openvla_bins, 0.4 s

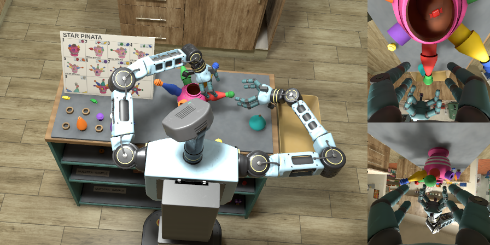R 252 -128 1845, -86 -13 49, -36 83 -42, 75, tips 19 -46 131, 19 45 131, -19 45 131, -19 -46 131. L 125 -152 1862, 43 53 73, 15 -84 52, 69, tips 18 43 131, 19 -43 131, -19 -42 131, -19 42 131. Base. Camera 2566, 4 -52 -85

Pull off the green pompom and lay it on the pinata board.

125 127 128 128 128 128 171 128 128 128 128 128 128 128 128 128 128 128 128 127 127 129 128 128 128 159 128 128 128 128 128 128 128 128 128 128 128 128 128 128 128
